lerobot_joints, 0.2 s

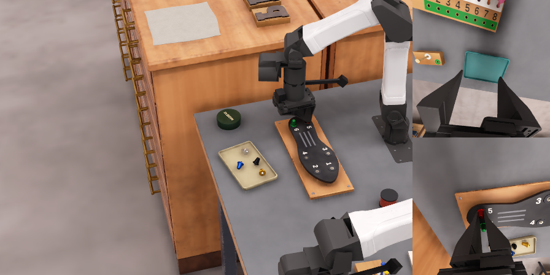R joints -14 4 116 60 91 -22, 287 -377 833, 0 -1 -100, -13 99 -1, 12. L joints 0 24 78 77 88 2, 396 295 889, 1 -4 -100, -4 100 -4, 75. Camera 725 1032 2048, -8 -75 -66, -99 16 -6
{"right_j1.pos": -14.3, "right_j2.pos": 3.7, "right_j3.pos": 116.4, "right_j4.pos": 59.8, "right_j5.pos": 90.7, "right_j6.pos": -21.7, "right_grip.pos": 16, "left_j1.pos": -0.5, "left_j2.pos": 23.9, "left_j3.pos": 78.4, "left_j4.pos": 77.5, "left_j5.pos": 87.7, "left_j6.pos": 1.9, "left_grip.pos": 100}

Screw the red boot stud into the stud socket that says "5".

{"right_j1.pos": -16.3, "right_j2.pos": 3.8, "right_j3.pos": 116.2, "right_j4.pos": 59.4, "right_j5.pos": 90.6, "right_j6.pos": -10.9, "right_grip.pos": 3, "left_j1.pos": -0.5, "left_j2.pos": 23.9, "left_j3.pos": 78.4, "left_j4.pos": 77.5, "left_j5.pos": 87.7, "left_j6.pos": 1.9, "left_grip.pos": 100}
